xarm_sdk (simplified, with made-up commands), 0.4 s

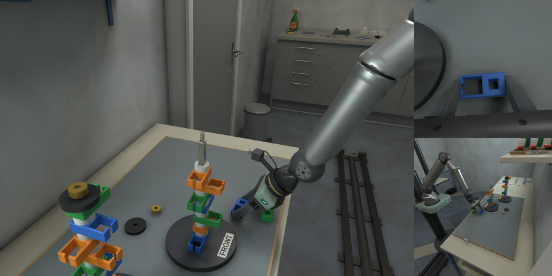R 598 105 31, 64 -8 -77, -12 -99 0, 61. Base. Camera 496 734 566, 27 -84 -46, -95 -32 2
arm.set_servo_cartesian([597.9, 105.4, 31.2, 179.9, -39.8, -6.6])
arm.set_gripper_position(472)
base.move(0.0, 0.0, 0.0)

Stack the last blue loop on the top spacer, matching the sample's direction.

arm.set_servo_cartesian([601.2, 115.9, 91.0, 179.9, -39.9, 1.0])
arm.set_gripper_position(394)
base.move(0.1, 0.1, 0.0)
